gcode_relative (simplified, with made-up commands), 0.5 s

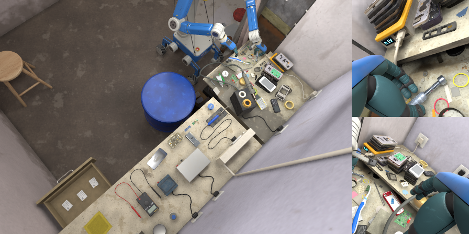R 477 -220 276, 8 19 -98, 98 15 11, 96, tips 15 -12 123, 21 106 124, 4 106 125. L 614 48 93, 0 -1 -100, -83 -56 1, 23, tips 15 -28 124, 21 -65 125, 4 -66 125. Base. Camera 832 -1260 1840, -16 25 -96, 70 71 6

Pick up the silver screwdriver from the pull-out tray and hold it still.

T2 G91 G1 X-0.2 Y-0.8 Z-7.9 A0.0 B0.0 C0.0 S22.4
